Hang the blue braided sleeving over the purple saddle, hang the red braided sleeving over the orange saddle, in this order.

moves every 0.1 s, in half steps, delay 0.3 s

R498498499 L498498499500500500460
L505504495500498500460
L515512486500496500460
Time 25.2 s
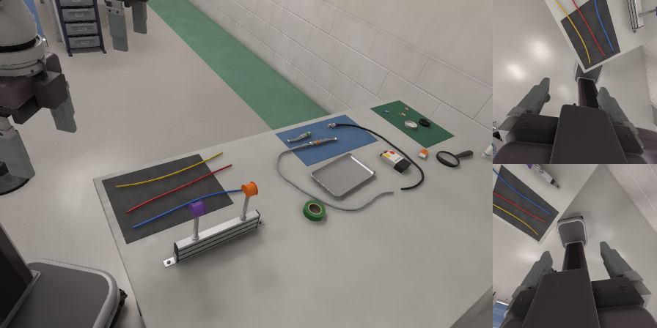C542 R440585337499600500488500401094e396474327 L448575422500600500488500401094e397470416

L525524477500490500480
L536536470500482500500
L547546464500476498500
L557556457500468498500
L560564452500466498500
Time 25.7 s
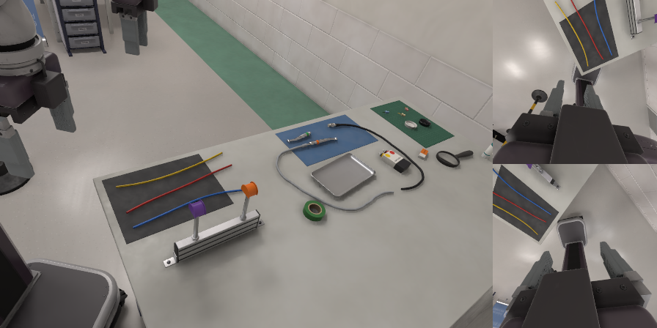C542 R440585337499600500488499401094e396474327 L453579418499600500494500400041e403472415

L560568452500466498500
L558570452500466498500
L559572454500466498500
L557574457500466498500
L555574457499466496500
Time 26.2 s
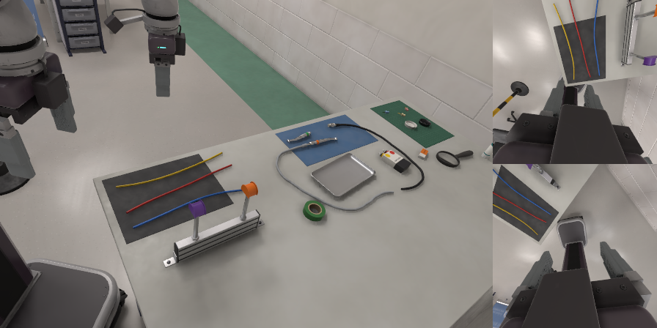C542 R440585337499600500488499401094e396474327 L470596407499600501524501403041e424483410

L548572461499468496500
L539568467497474497500
L529558476497484497500
L520546483500492498500
L512536489
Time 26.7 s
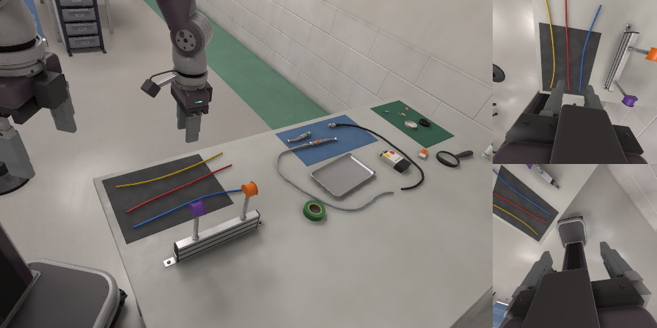C542 R440585337499600500488499401094e396474327 L485616396499600501553501415041e442502403

L505526495
L501516498
L500508500
hold
hold
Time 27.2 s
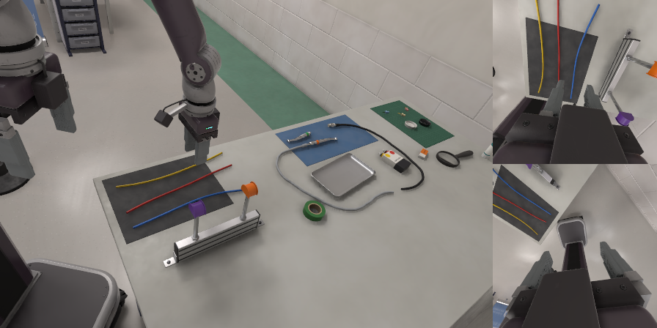C542 R440585337499600500488499401094e395474327 L490627392499600500557501418041e449513400

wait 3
L496498499
hold
L496496501
hold
hold
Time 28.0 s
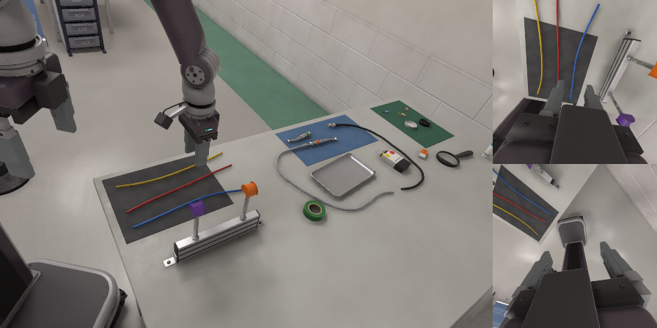C542 R440585337499600500488499401094e396474327 L490628392500600500557500418041e449514399

L498516500
L500538500
R498500500 L502558500
L502572500
L500586502
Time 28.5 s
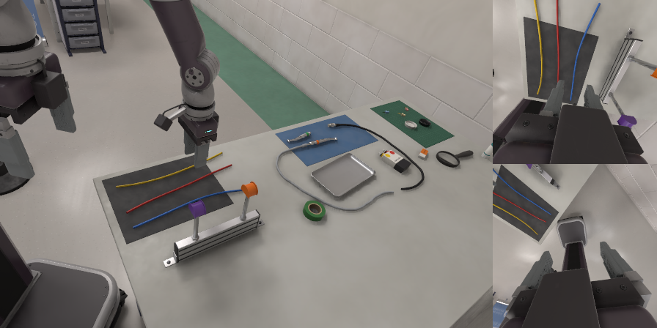C542 R440585337499600500488499401094e396474327 L489631392500600500557500418041e450515399

L499594502
L498590500
L498580500
L498564500
L498550500
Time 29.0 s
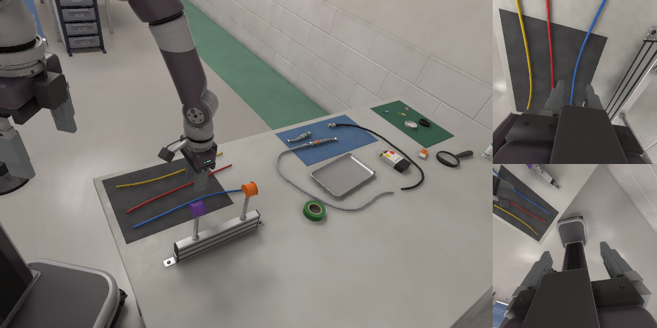C542 R440585337499600500488499401094e396474327 L490653393499600500557501418041e455534399

L498534499
L498522499
L498512500
L498506500
hold
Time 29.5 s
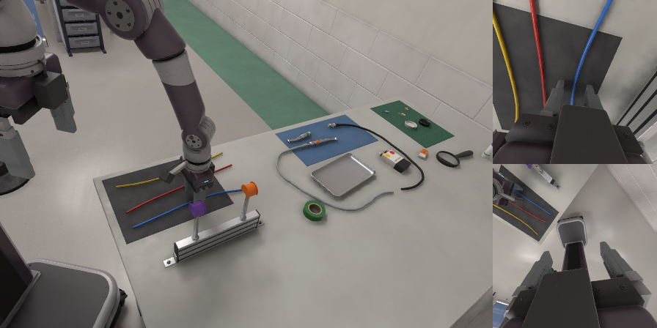C542 R440585337499600500488499401094e396474327 L490668392499600500557500418041e457550398

hold
hold
L498498500500500500460
hold
hold
hold
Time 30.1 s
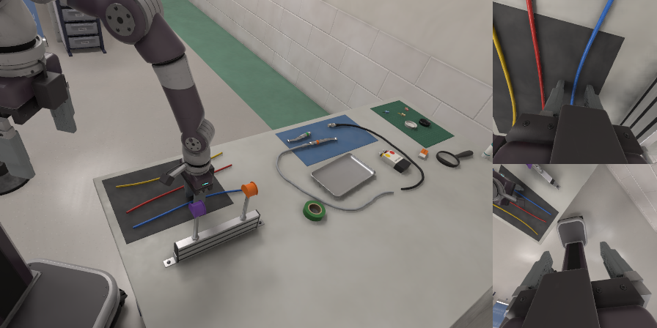C542 R440585337499600500488499401094e396474327 L490670393500600500557500418041e456552398

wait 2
L498490500
L498474500
L498454500
L498436499
L500418498500500500500
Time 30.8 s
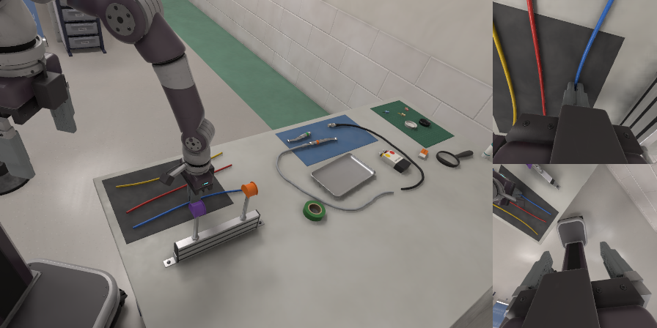C542 R440585337499600500488499401094e396474327 L490669393500600500557500418005e456551398

L500400498
L497392497500504502500
L497390497500510502500
L499392494500518502500
L500392492500524502500
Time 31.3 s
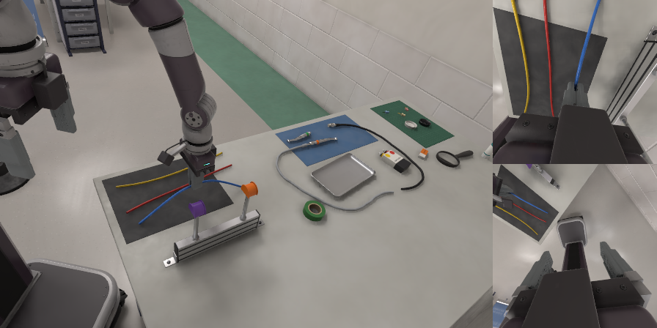C542 R440585337499600500488499401094e396474327 L491650392501600500557499418005e455533399

L500400490500530502500
L500410490498536500500
L499420488498538500500
L499426488500538500500
L500432485500538500500
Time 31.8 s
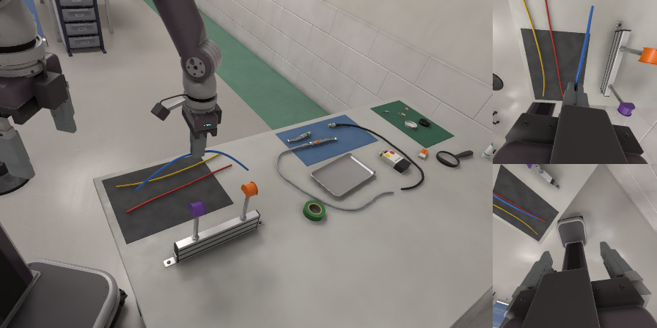C542 R440585337499600500488499401094e396474327 L491621391501600500541499409005e447510399

L500440485500538500500
L500446484500538498500
L501452481500538498500
L501458479498538499500
L500462477498538499500
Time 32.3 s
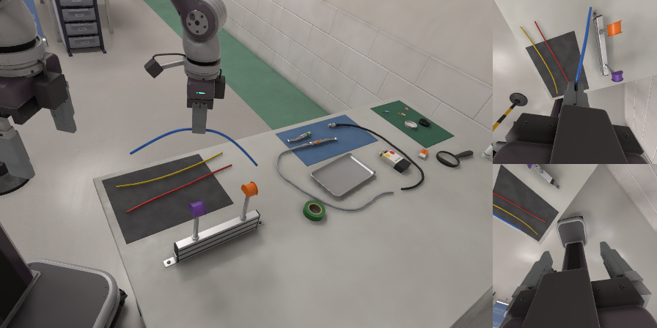C542 R440585337499600500488499401094e396474327 L491602387501600498506498400005e440499399

R498498500 L500468475500536498500
L499476473500536498500
L501482473500538498500
L501486471500538498500
L500492469500536498500
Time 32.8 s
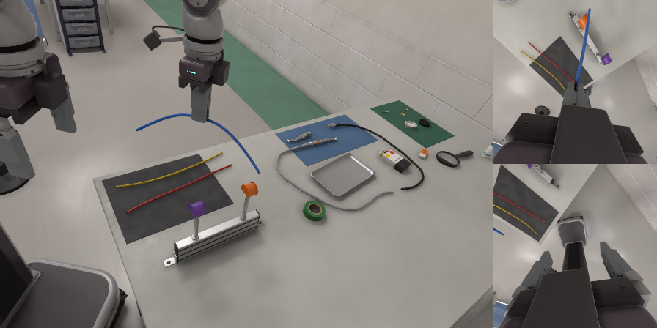C542 R440585337499600500488499401094e396474327 L492591381502600497470498405005e435494398

L502498467500536498500
L503504462500536498500
L502510458500538498500
L501518456500536498500
L502526450500530498500
